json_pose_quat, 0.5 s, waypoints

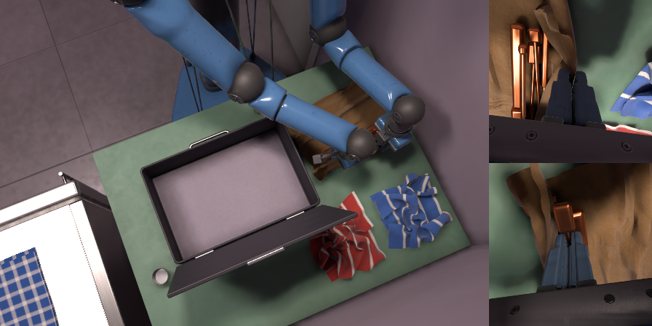R 467 160 41, -17 -2 -99, -97 -15 17, 5. L 500 293 65, 11 -4 -99, 98 15 11, 7. Base. Camera 674 -210 1339, -21 8 -97, 37 93 0
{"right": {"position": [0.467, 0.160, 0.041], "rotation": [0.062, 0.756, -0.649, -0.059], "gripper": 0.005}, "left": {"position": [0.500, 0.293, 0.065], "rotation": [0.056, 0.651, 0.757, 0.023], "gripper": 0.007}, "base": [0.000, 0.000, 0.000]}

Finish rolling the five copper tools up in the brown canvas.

{"right": {"position": [0.470, 0.160, 0.037], "rotation": [0.061, 0.756, -0.650, -0.058], "gripper": 0.000}, "left": {"position": [0.500, 0.293, 0.066]}}
